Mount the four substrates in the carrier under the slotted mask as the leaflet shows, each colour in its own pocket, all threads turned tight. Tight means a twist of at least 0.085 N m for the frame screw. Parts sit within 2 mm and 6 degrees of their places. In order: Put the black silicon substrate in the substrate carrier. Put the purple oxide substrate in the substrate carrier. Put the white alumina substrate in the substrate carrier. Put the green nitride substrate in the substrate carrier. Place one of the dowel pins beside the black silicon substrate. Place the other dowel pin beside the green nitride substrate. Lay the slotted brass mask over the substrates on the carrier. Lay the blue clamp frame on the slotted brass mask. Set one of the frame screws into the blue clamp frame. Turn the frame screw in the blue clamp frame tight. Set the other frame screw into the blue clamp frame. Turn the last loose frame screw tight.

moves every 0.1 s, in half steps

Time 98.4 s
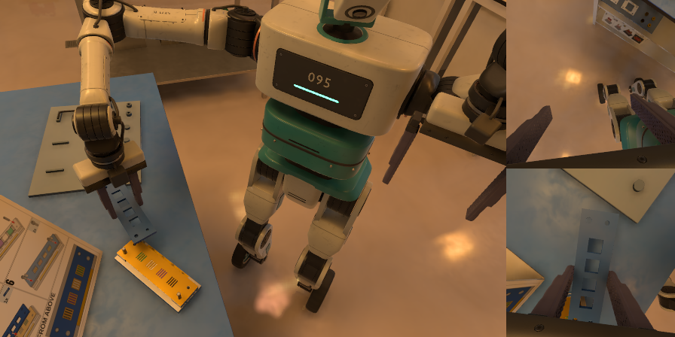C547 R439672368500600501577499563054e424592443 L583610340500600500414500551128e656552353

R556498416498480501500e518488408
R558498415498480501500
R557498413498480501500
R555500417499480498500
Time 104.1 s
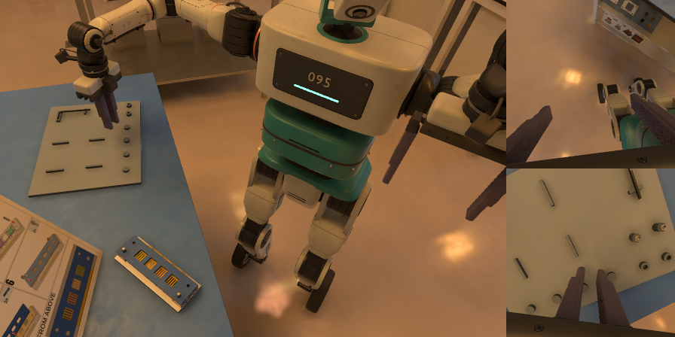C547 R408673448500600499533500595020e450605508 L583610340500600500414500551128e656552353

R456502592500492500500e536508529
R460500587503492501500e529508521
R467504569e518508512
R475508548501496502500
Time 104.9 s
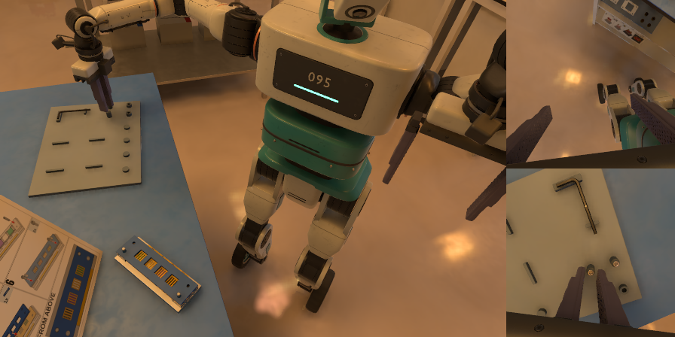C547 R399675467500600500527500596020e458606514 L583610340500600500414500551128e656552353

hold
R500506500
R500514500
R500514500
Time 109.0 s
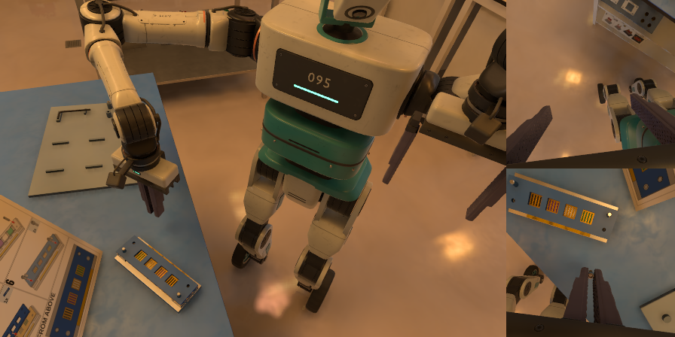C547 R458669364500600501409499541009e426591431 L583610340500600500414500551128e656552353

R554500405497464499500e535494402
R553498404497464499500e541500407
R551500405498462501500e549502409
R552502406498462501500
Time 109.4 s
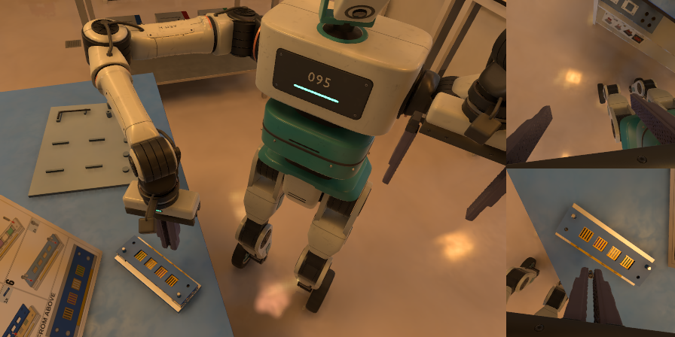C547 R470669343500600501401499514009e436591409 L583610340500600500414500551128e656552353

R551506412497466499500
R537516434497474499500
R521526459498484501500
R508522480498492501500
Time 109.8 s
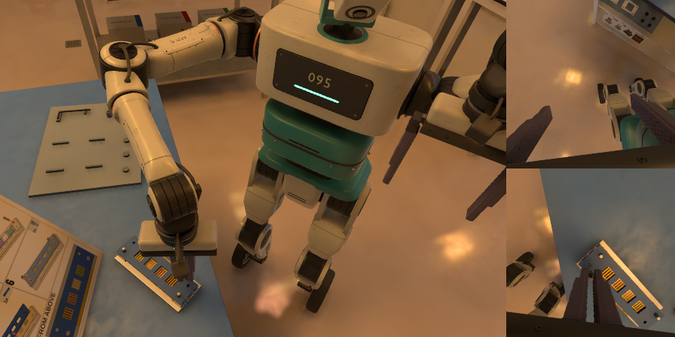C547 R479672328500600501400500493009e447594395 L583610340500600500414500551128e656552353

R501514494
hold
hold
hold
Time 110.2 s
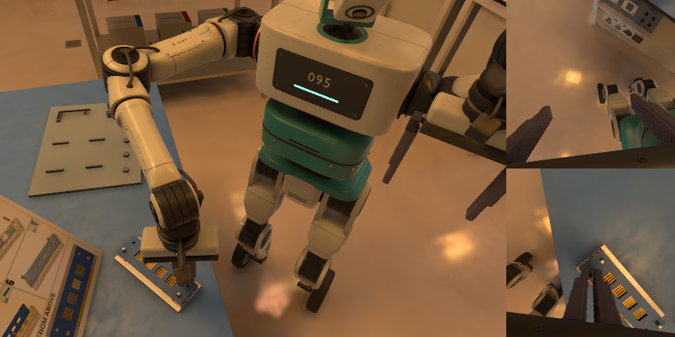C547 R479674328500600500400499492009e447595395 L583610340500600500414500551128e656552353

R499500498
hold
hold
R500502500
R500506500499500498500
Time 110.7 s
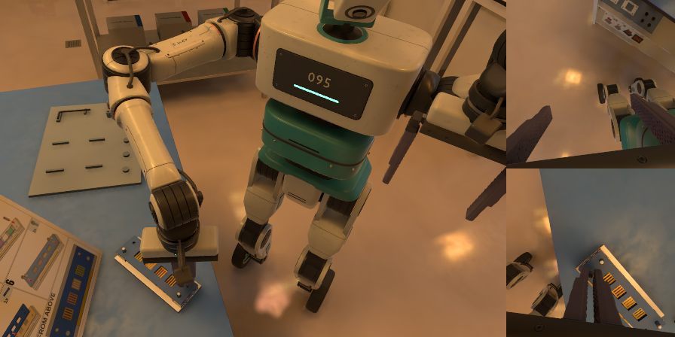C547 R479674327499600500400499492009e447595395 L583610340500600500414500551128e656552353

R500510500
R500510500
R500512500
R502512499
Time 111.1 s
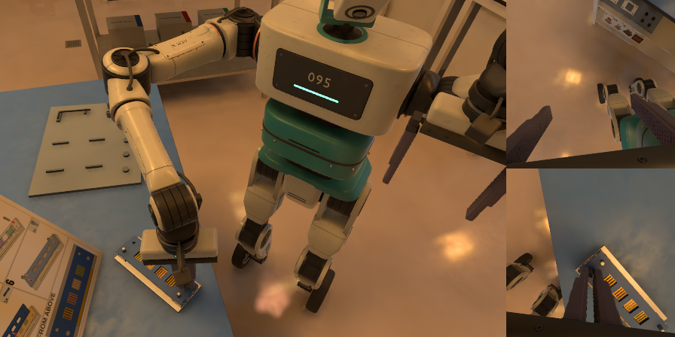C547 R479676327500600500400500492009e447596395 L583610340500600500414500551128e656552353

R502512499
R500510500
R498508501
R498506501
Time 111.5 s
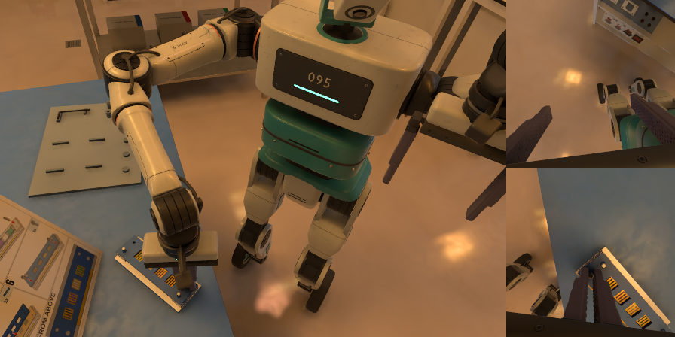C547 R479678327500600500400500492009e447597395 L583610340500600500414500551128e656552353

hold
hold
R497504499500544500500
R497504499500588500500
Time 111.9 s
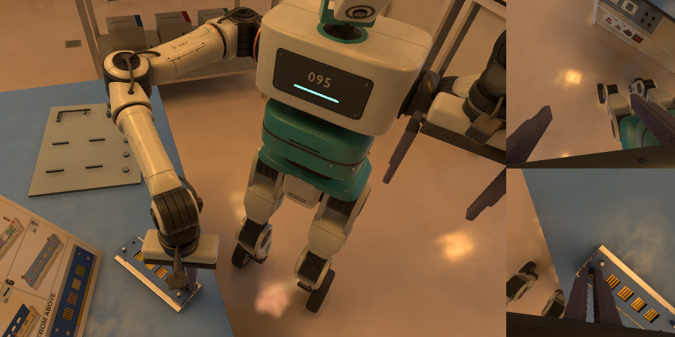C547 R479678327500600499401500515009e447597395 L583610340500600500414500551128e656552353

R497504499500604500500
R497504499500606500500
R497504499500606500500e502494499
R497504499500604500500
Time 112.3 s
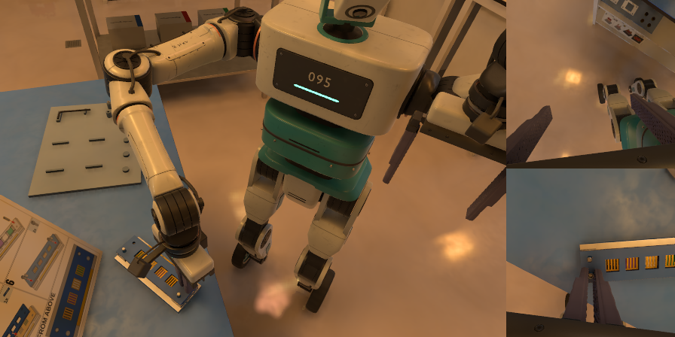C547 R479678327500600499441500581009e448597394 L583610340500600500414500551128e656552353

R497504499500604500500
R497504499500606500500
R497504499500606500500
R497504499500606500500
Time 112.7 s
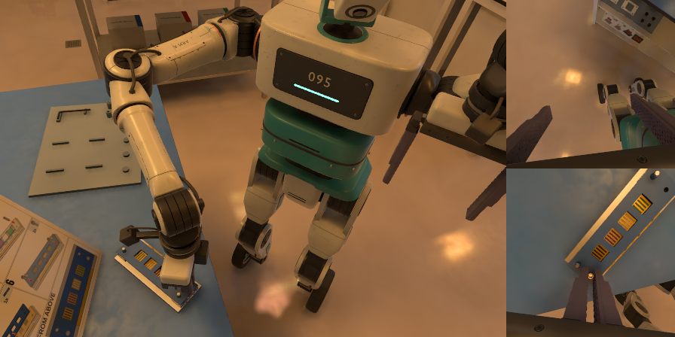C547 R479679327500600500517500599009e448596394 L583610340500600500414500551128e656552353

R497504502500604500500e500494500
R497504502500604500500
R497504502500606500500
R497504502500606500500
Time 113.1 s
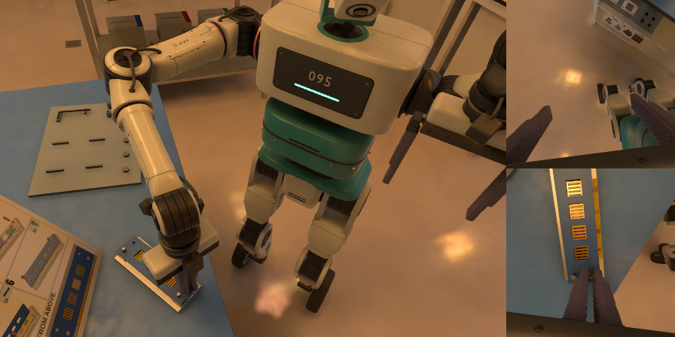C547 R479679327500600500582500557009e448595394 L583610340500600500414500551128e657552353

R498504501500604500500
R498504501502604499500e503492498
R498504501502606499500
R498504501501606502500
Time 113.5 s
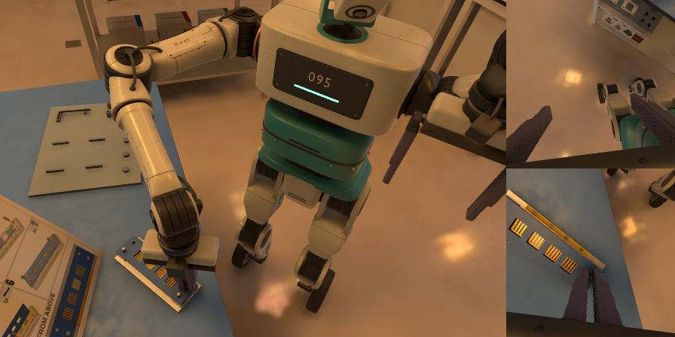C547 R479679327500600500598500481009e448594394 L583610340500600500414500551128e656552353

R498504501501604502500
R498504501500604500500
R498504501500606500500
R498504501502606499500
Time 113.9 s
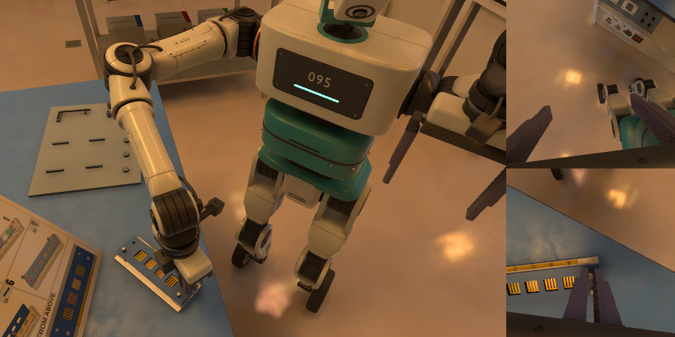C547 R479679327500600500555500416009e448593394 L583610340500600500414500551128e656552353

R498504501502604499500
R498504501500604500500e503486498
R498504501501606502500
R500502500501606502500
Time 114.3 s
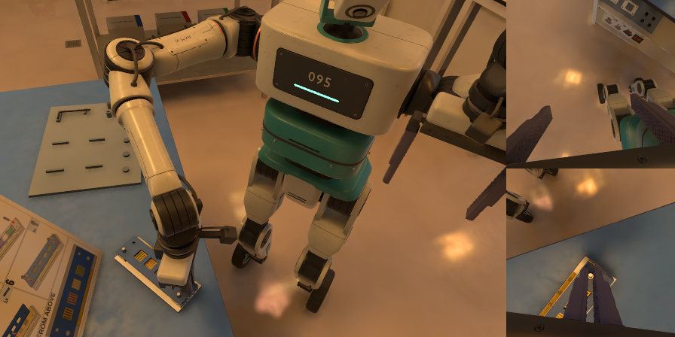C547 R479679327500600500478500402009e449591393 L583610340500600500414500551128e656552353

R500502500500604500500
R500502500502596499510
R500502500502560499506
R500502500500520500500
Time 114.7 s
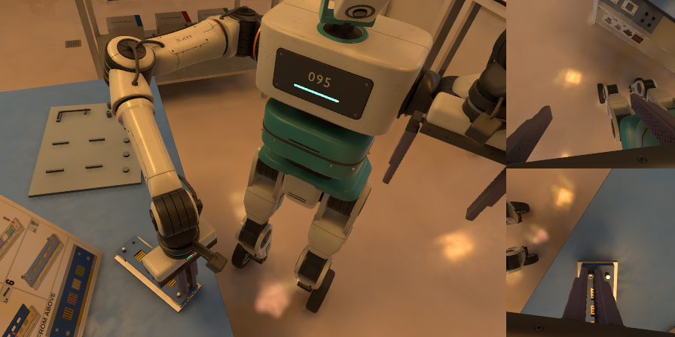C547 R479679327500600500429500429017e449590393 L583610340500600500414500551128e656552353

hold
R500500500500500500500
hold
R500500500
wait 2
R500500500500456500500
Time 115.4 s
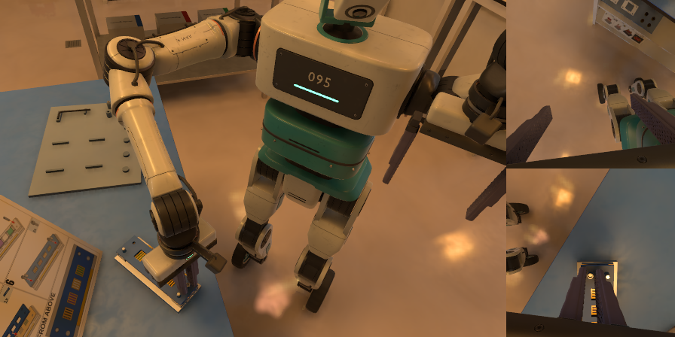C547 R479679327500600500433500426015e449590393 L583610340500600500414500551128e656552353

R500500500500412500500
R500500500500398500500
R500500500500396500500
R498500501500396500500
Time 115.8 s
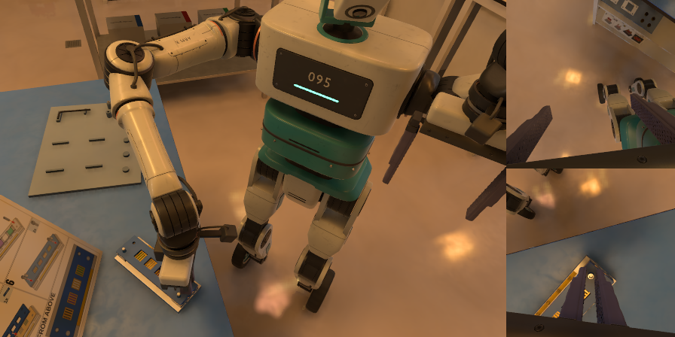C547 R479679327500600501504501400015e449592393 L583610340500600500414500551128e656552353

R500500500500396500500
R500500500500396500500
R500500500500396500500
R500500500499396498500
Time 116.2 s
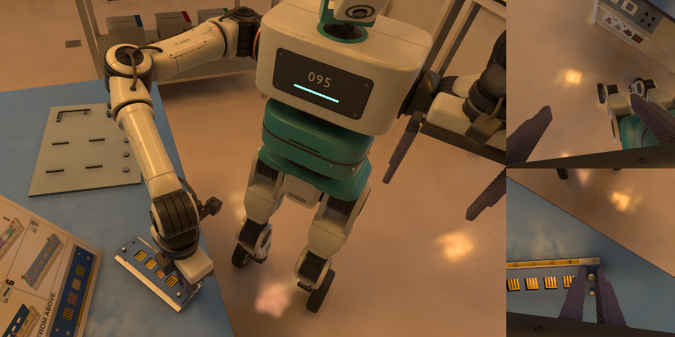C547 R479679327500600501574500433015e449593393 L583610340500600500414500551128e656552353

R500500500499396498500
R500500500498396501500e500496500
R502500499498396501500
R502500499500396500500
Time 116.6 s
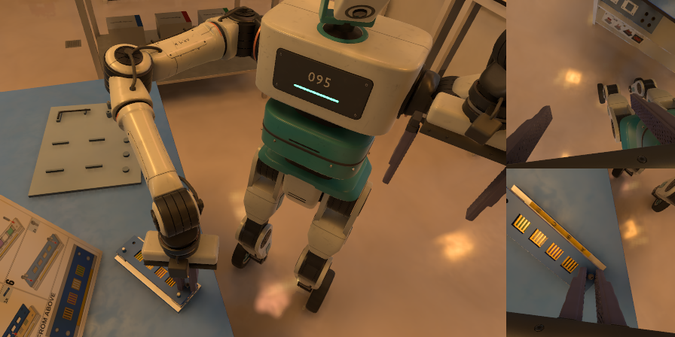C547 R479679327500600500600500507015e448594394 L583610340500600500414500551128e656552353

R498500501500396500500
R498500501500396500500
R500500500500396500500
R500500500500398500500
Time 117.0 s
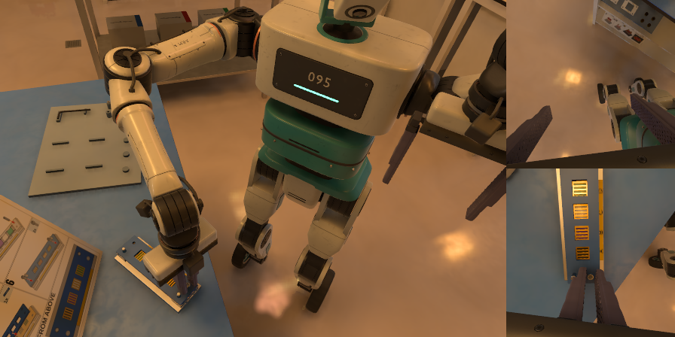C547 R479679327500600500565500576015e448595394 L583610340500600500414500551128e656552353

R500500500500398500500
R500500500500396500500
R500500500500396500500
R500500500500396500500
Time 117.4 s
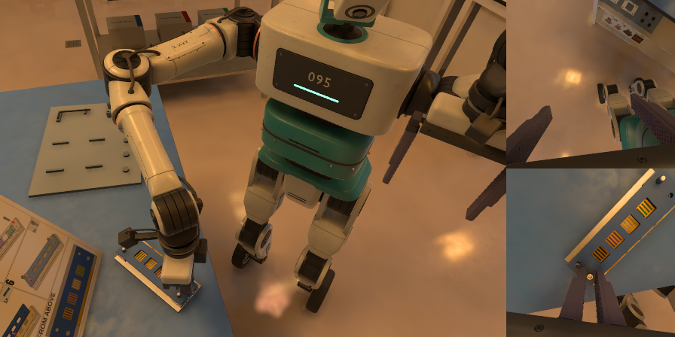C547 R479679327500600500491500600015e447597394 L583610340500600500414500551128e656552353

R500500500500396500500
R500500500500396500500
R499500498500396500500e503494498
R499500498501396502500
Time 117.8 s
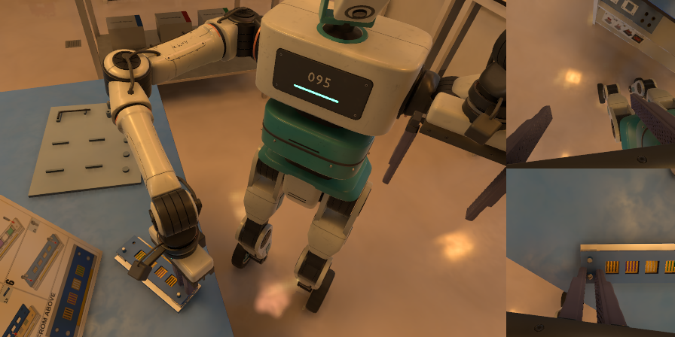C547 R479679327500600500422500563015e447597394 L583610340500600500414500551128e656552353

R500498500498396501500
R501500502500396500500
R500500500500404500500
R502500499500442500500
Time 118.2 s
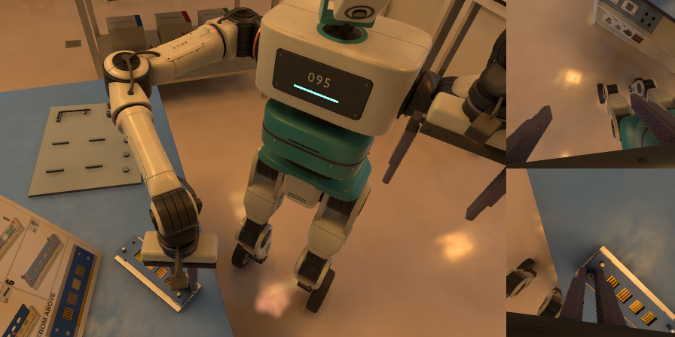C547 R479679327500600500400500496015e447597394 L583610340500600500414500551128e656552353

R500500500500480500500
hold
R500500500500500500485
hold
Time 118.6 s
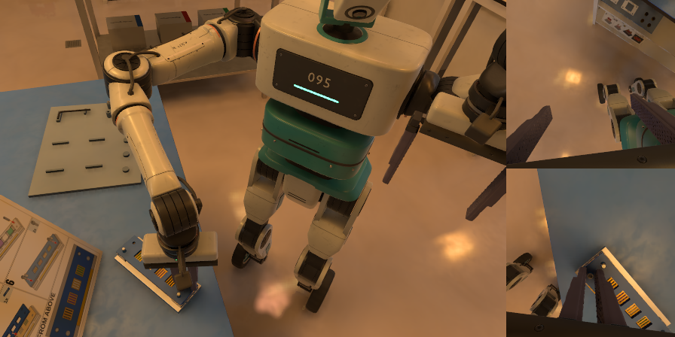C547 R479679327501600500400500492015e447598395 L583610340500600500414500551128e656552353

hold
hold
hold
hold
R498500501500546500500
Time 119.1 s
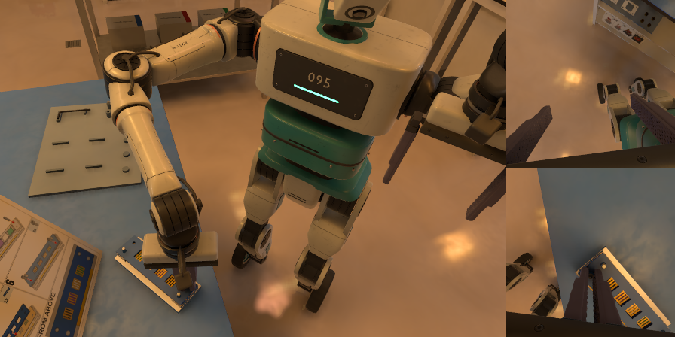C547 R479679327501600500400501496008e447598394 L583610340500600500414500551128e656552353

R498500501500590500500
R498500501500602500500
R498500501500602500500
R498500501500604500500
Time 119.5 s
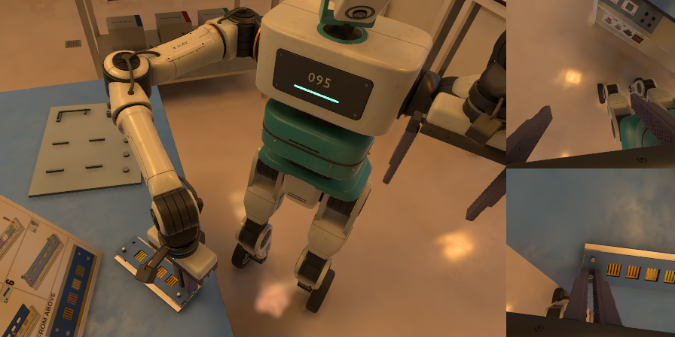C547 R479679327500600499427501568008e447597395 L583610340500600500414500551128e656552353

R498500501500604500500
R498500501502604499500e503488498
R498500501502604499500
R498500501500604500500
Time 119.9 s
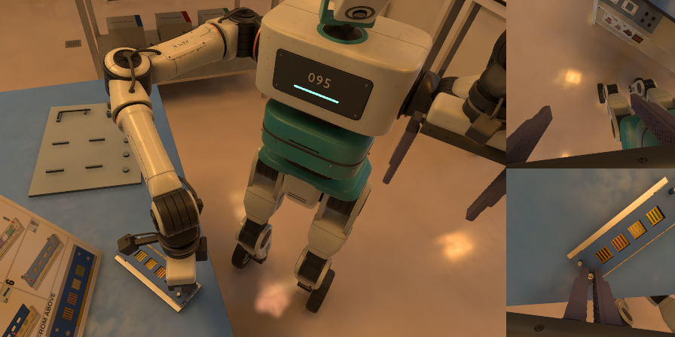C547 R479679327500600500498500600008e448596394 L583610340500600500414500551128e656552353

R498500501501604502500
R498500501501604502500
R498500501500604500500
R498500501500604500500
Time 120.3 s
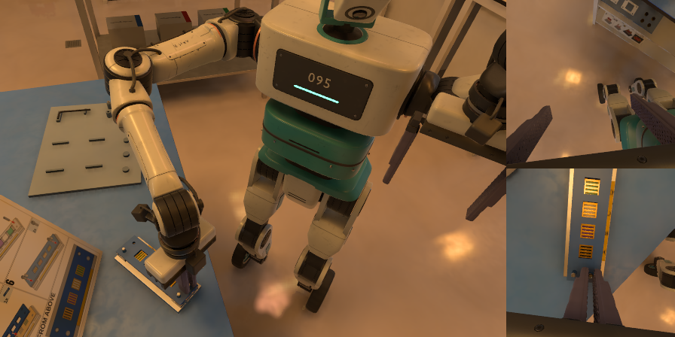C547 R479679327500600500570500572008e448595394 L583610340500600500414500551128e656552353

R498500501500604500500
R498500501500604500500
R498500501500604500500
R498500501502604499500
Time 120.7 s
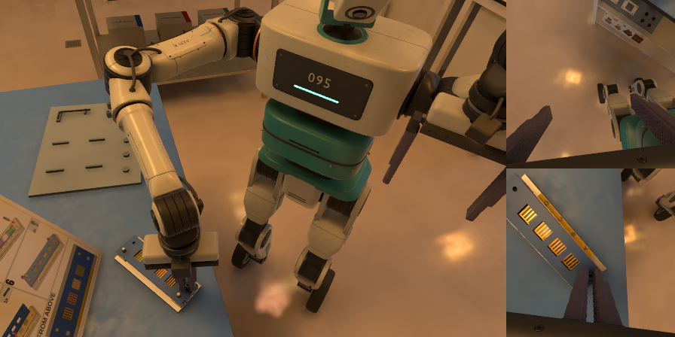C547 R479679327500600500600500500008e448595394 L583610340500600500414500551128e656552353

R498500501502604499500
R498500501501604502500e503490498
R498500501501604502500
R498500501500604500500
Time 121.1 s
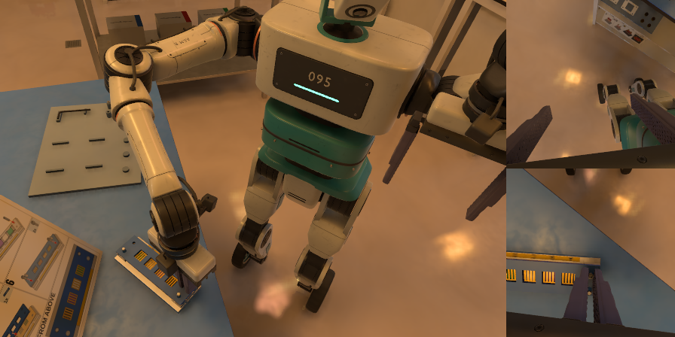C547 R479679327500600500570500428008e448594394 L583610340500600500414500551128e656552353

R498500501500604500500
R498500501500604500500
R498500501503604501500e507488496
R498500501502604499500
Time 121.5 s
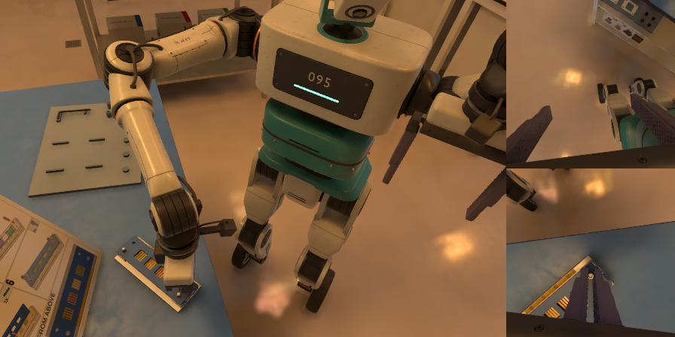C547 R479679327501600500497500400008e449592393 L583610340500600500414500551128e656552353

R498500501500604500500
R498500501501604502500
R498500501501596502510
R498500501500560500506
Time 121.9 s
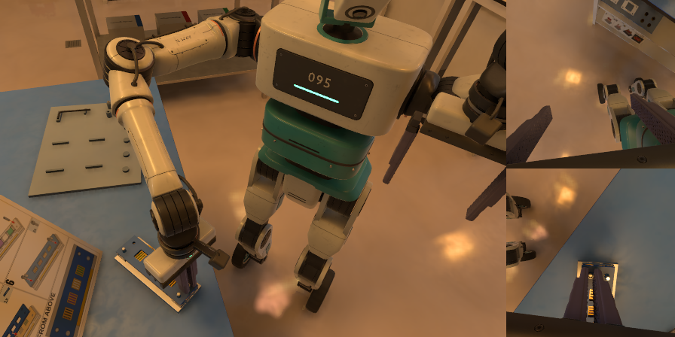C547 R479679327500600500432500427008e449590393 L583610340500600500414500551128e656552353

hold
hold
R500500500501500502500
R502500499
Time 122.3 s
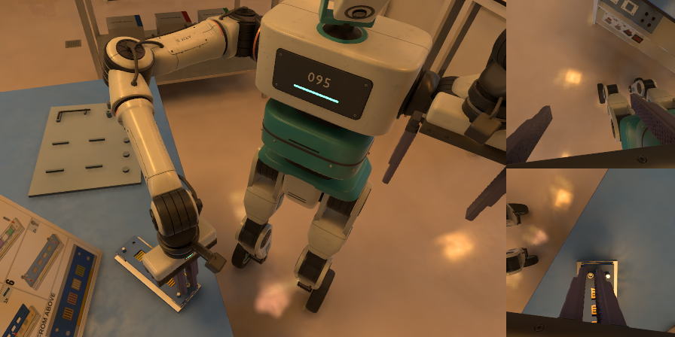C547 R479679327500600500429500430014e449590393 L583610340500600500414500551128e656552353

hold
hold
R500500500500456500500
R500500500500412500500
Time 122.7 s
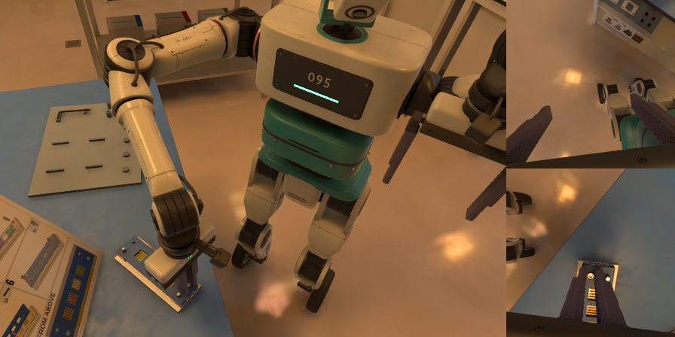C547 R479679327500600500447500415014e449590393 L583610340500600500414500551128e656552353

R500500500500396500500
R500500500500396500500
R500500500500396500500
R500500500500396500500
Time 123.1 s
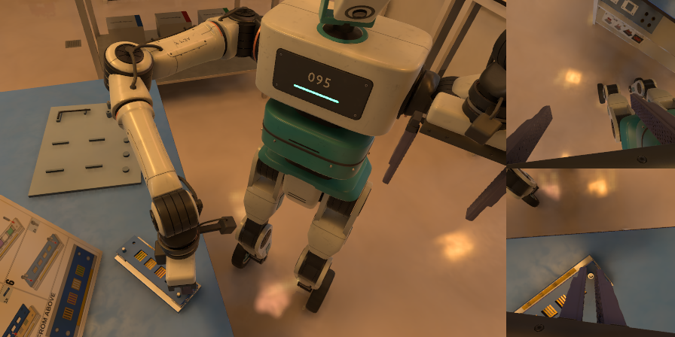C547 R479679327500600500523500403014e449592394 L583610340500600500414500551128e656552353

R500500500500396500500
R500500500500396500500
R500500500500396500500e500502500
R500500500500396500500
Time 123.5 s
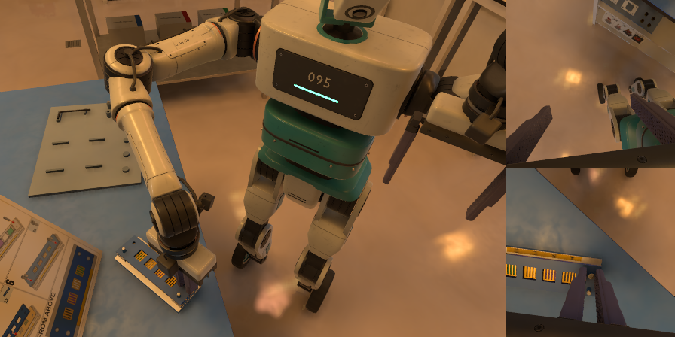C547 R479679327500600500586500449014e448594394 L583610340500600500414500551128e656552353

R500500500500396500500
R500500500500396500500
R500500500500396500500
R500500500500396500500
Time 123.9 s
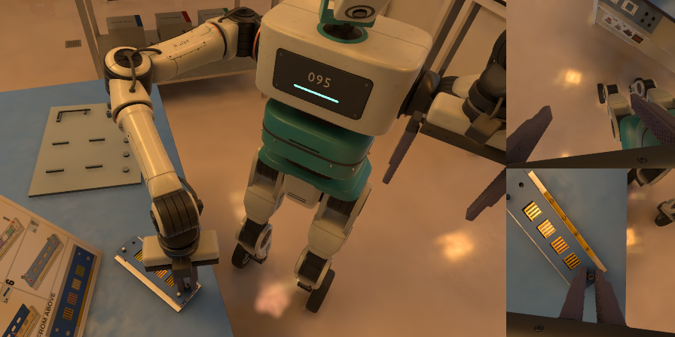C547 R479679327500600500597500526014e448595394 L583610340500600500414500551128e656552353

R500500500500396500500
R500500500500396500500
R500500500500396500500e500498500
R500500500500396500500
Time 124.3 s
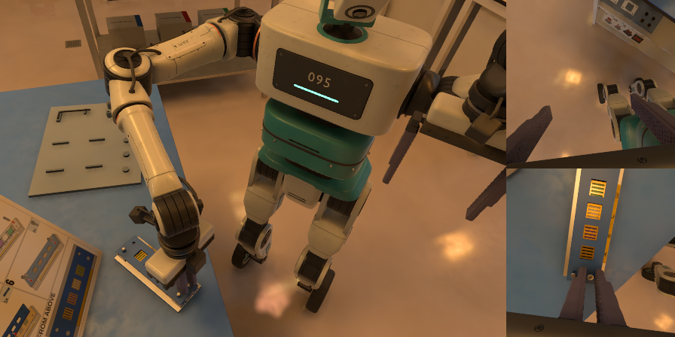C547 R478679327499600500549500587014e448596394 L583610340500600500414500551128e656552353

R502498499500396500500
R500500500500396500500
R500500500500396500500
R500500500500398500500
